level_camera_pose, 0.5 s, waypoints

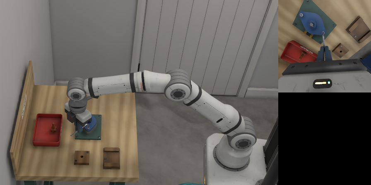R -125 1347 1133, 3 100 -2, 72 -3 -69, 4. Camera 1427, 6 70 71, 100 -9 0
R469837533503600498572497431004

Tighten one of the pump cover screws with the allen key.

R466838538501600500553500415000
